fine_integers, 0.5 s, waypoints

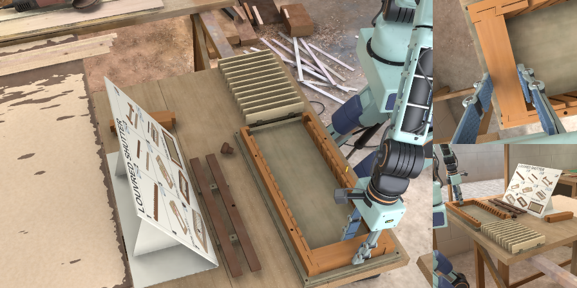R 236 515 45, 15 4 -99, 25 -97 0, 43. Camera 548 1135 1056, -2 -69 -73, -100 5 -2
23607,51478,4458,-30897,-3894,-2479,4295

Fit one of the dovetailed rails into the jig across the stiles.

23635,51489,4356,-30894,-3885,-2480,5812
